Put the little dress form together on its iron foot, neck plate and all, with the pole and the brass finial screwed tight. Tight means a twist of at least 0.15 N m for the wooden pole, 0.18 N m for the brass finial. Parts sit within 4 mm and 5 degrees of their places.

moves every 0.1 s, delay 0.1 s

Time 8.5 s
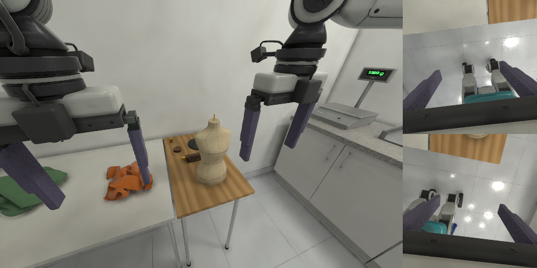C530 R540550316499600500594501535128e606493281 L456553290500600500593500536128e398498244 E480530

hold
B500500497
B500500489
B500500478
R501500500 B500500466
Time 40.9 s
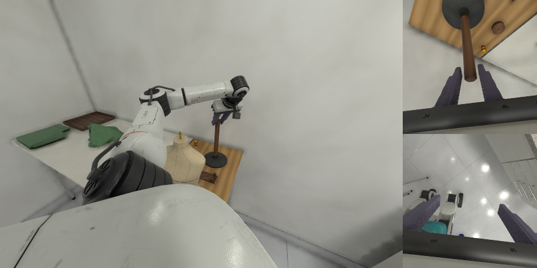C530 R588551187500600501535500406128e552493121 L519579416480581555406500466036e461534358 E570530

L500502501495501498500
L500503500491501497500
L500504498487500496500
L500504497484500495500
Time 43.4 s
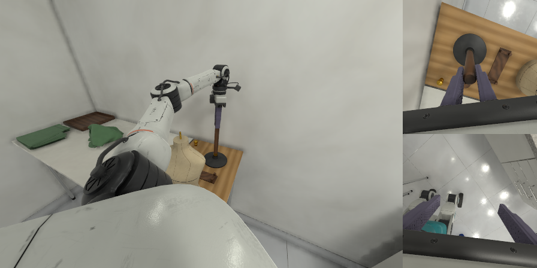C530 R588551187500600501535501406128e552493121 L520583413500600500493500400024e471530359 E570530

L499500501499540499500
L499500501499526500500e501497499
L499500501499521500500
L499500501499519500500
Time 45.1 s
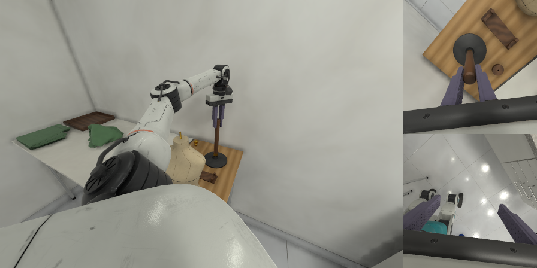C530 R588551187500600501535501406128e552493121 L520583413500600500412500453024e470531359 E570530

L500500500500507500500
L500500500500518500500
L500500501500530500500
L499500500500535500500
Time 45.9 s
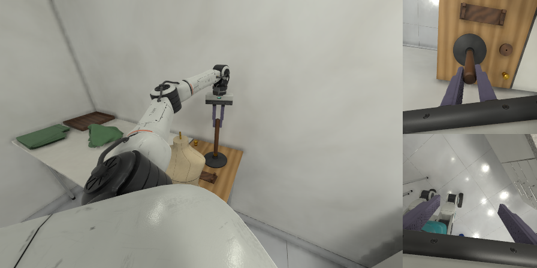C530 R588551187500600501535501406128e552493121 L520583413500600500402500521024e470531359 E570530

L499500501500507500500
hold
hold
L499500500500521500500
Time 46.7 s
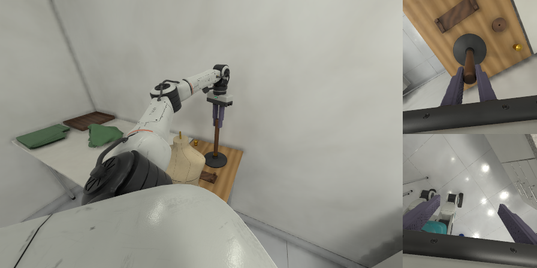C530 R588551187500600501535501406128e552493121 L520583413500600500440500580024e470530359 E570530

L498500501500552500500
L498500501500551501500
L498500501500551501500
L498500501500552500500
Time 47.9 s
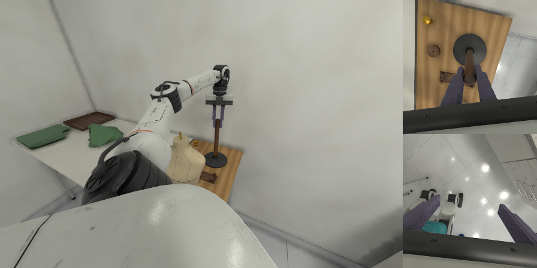C530 R588551187500600501535501406128e552493121 L520583413500600499598500481024e470531359 E570530

L500500503501515500500
L500500502501505500500
hold
hold
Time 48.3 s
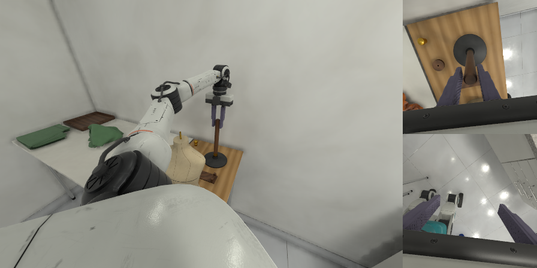C530 R588551187500600501535501406128e552493121 L520583413500600500587500451036e471532359 E570530

hold
hold
hold
L500500500500476500500e499496499
L500500500500453500500
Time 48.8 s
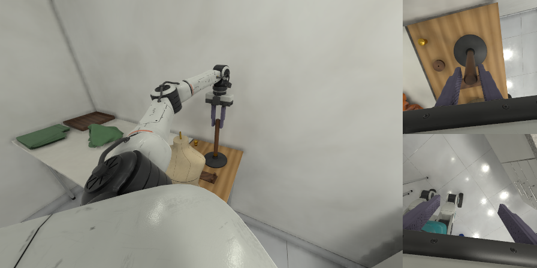C530 R588551187500600501535501406128e553493121 L520583413500600500587500451036e470532359 E570530

L500499500500446500500
L500500500500446500500
L500500500500446499500
L500500500500446499500
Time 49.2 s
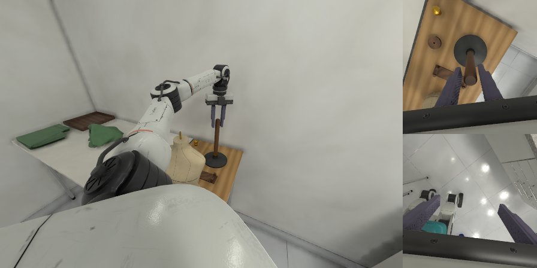C530 R588551187500600501535501406128e552493121 L520583413500600500596500526036e471531359 E570530

L500500500500446500500
L500500500500445500500
L500500500500445500500e499497499
L500500500500446500500
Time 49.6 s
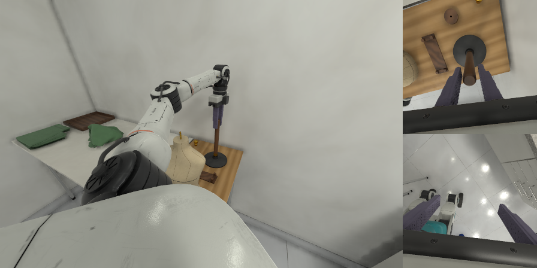C530 R588551187500600501535501406128e552493121 L520583413500600500545500590036e470531359 E570530

L500500499500446500500
L500501500500446500500
L500500500500446499500
L500499500500446500500
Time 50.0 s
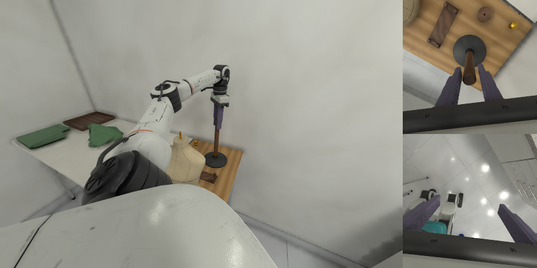C530 R588551187500600501535501406128e552493121 L520583413500600500463500593036e471531359 E570530

L500500500500446500500
L500500500500446500500
L499500500500445500500e499497500
L500500500500445500500
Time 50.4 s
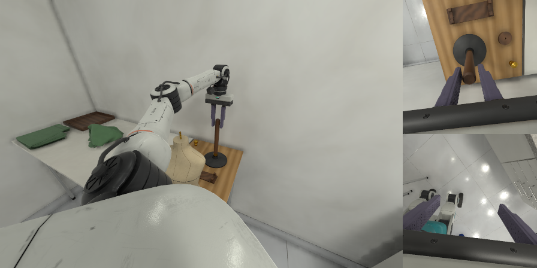C530 R588551187500600501535500406128e552493121 L520583413500600500406500535036e470531359 E570530

L501500500500446500500
L500500500500446500500
L500499500500446500500
L499500500500446500500
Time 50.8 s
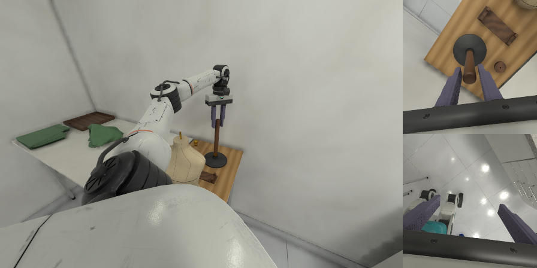C530 R588551187500600500535500406128e552493121 L520583413500600500412500453036e470531359 E570530

L500500499500446500500
L500500499499446500500
L500500500499445500500e502496500
L500500500500449500464
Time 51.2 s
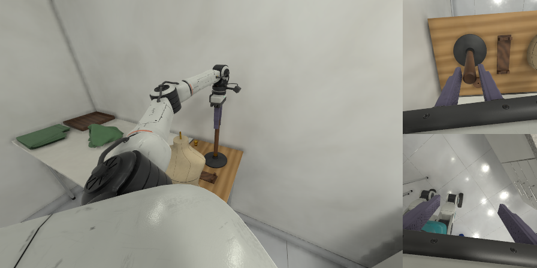C530 R588551187500600501535501406128e553493121 L520583413500600500475500403036e470532359 E570530

L500500500500466500500
L500501500500485500500
L500500500500495500500
hold
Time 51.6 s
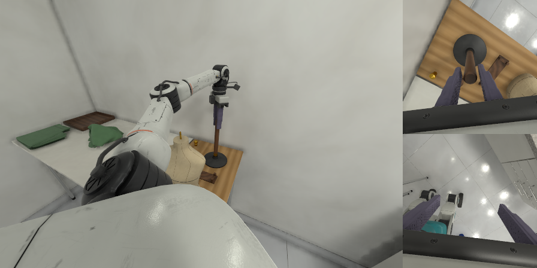C530 R588551187500600501535501406128e553493121 L520583413500600500528500404036e470531359 E570530

hold
hold
hold
L500500500500524500500
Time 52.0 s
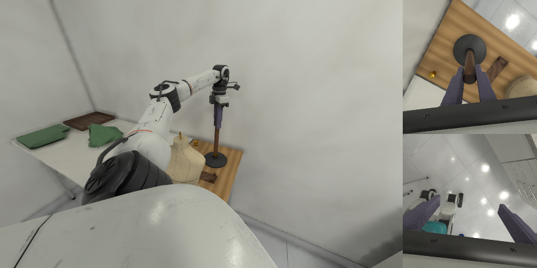C530 R588551187500600501535501406128e552493121 L520583413500600500529500404024e470531359 E570530

L500500501500547500500
L500500501500554500500
L500500500500554500500
L500500500500554500500
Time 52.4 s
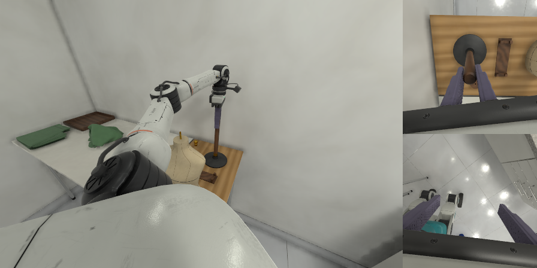C530 R588551187500600501535501406128e552493121 L520583413500600500463500407024e470531359 E570530

L499500500500554500500
L499500500500555500500e499496499
L499500500500555500500
L500500500500554500500
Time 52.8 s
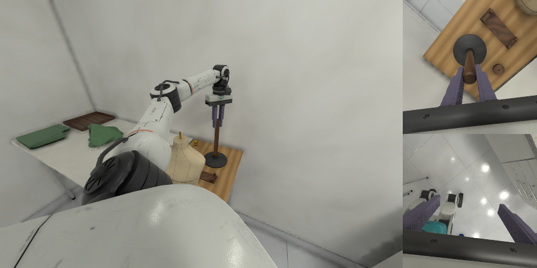C530 R588551187500600501535501406128e552493121 L520583413500600500406500466024e470531359 E570530

L499500500500554500500
L499500500500555500500
L499500500500555500500
L499500500500554500500
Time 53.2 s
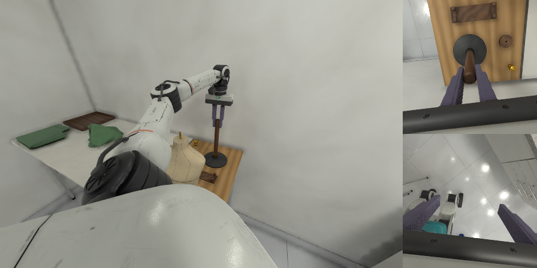C530 R588551187500600501535501406128e552493121 L520583413500600500412500547024e470531359 E570530

L499500500500554500500
L498500500500554499500
L498500500500554499500
L499500500500555500500e500496500
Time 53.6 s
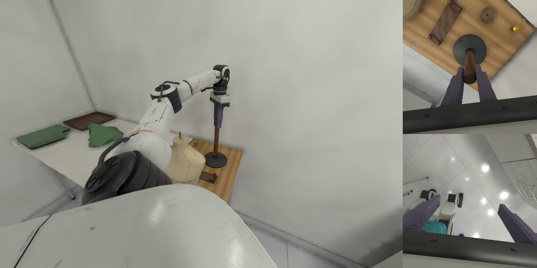C530 R588551187500600501535501406128e552493121 L520583413500600500476500597024e470531359 E570530

L499500500500555500500
L498500500500554499500
L498500501500554500500
L499500501499554500500
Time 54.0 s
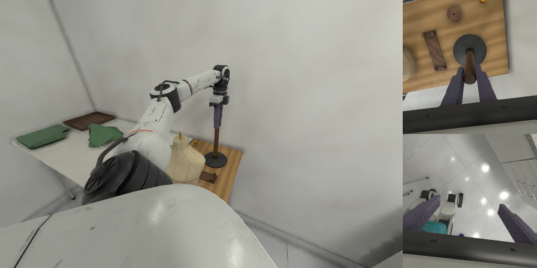C530 R588551187500600501535501406128e552493121 L520583413500600500556500583024e470531359 E570530

L499500501500554500500
L499500500500555500500
L499500501499555500500
L499500501499554500500
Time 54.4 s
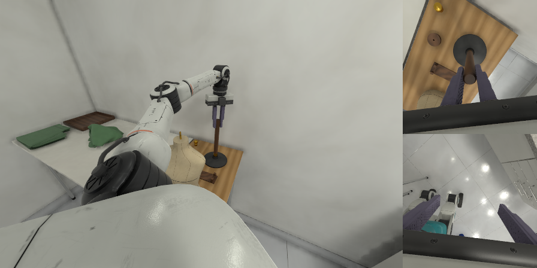C530 R588551187500600501535501406128e552493121 L520583413500600500599500513024e470531359 E570530

L499500501500551500512e500497500
L499500501500534500500
L499500501499515500500
L499500501499505500500
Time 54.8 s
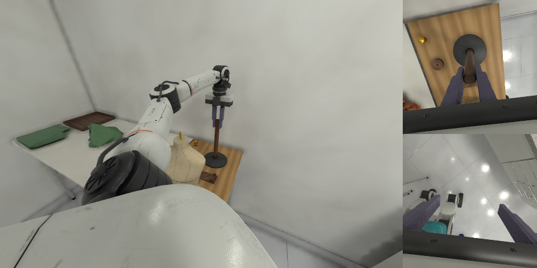C530 R588551187500600501535501406128e553493121 L520583413500600500588500453025e470531359 E570530

L500500500500501500500
hold
hold
hold
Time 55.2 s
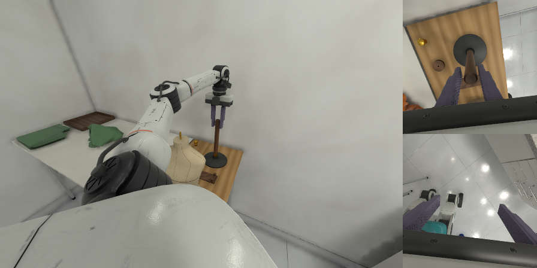C530 R588551187500600501535501406128e553493121 L520583413500600500587500451036e470531359 E570530

hold
L500500500500477500500
L500500500500455500500
L500500500500448500500
L500500500500447500500
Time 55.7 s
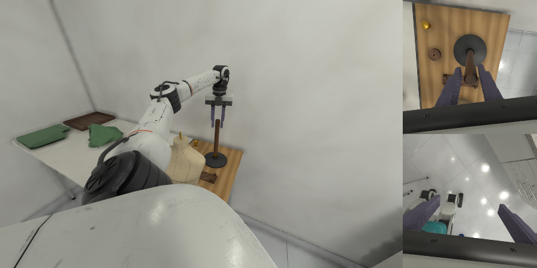C530 R588551187500600501535501406128e553493121 L520583413500600500600500493036e470531359 E570530

L500500500499447500500
L500500500499447500500
L500500500500447500500e500497500
L500500500500447500500
